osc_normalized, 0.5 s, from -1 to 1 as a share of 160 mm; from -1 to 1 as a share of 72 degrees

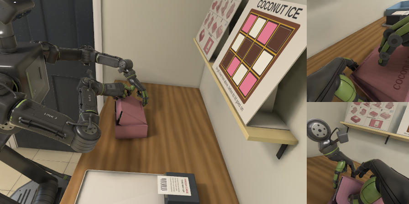R 463 126 150, 41 45 -80, 88 3 47, 53, tips 15 11 125, 23 78 125, 6 78 125, -10 41 63, -21 39 58. L 540 179 78, -14 -31 -94, -90 43 -1, 86, tips 15 3 124, 24 -98 125, 6 -97 126, -10 -40 66, -21 -39 59. Base. Camera 445 -849 706, 16 84 -51, 99 -13 10

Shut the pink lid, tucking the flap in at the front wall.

[0.041, 0.000, -0.024, 0.007, -0.133, -0.002, 0.20, 0.000, 0.034, -0.008, 0.000, 0.000, 0.000, 0.000, 0.000, 0.000, 0.004, -0.003, 0.018, -0.001, 0.000, 0.009, -0.005, -0.003, -0.001, 0.006, -0.002, -0.009, -0.49, 0.000, 0.000, 0.000, -0.001, 0.016, -0.001, 0.000, 0.000, 0.000, 0.000, 0.000, 0.000, 0.000, 0.000, 0.000, 0.000, 0.000, 0.000]
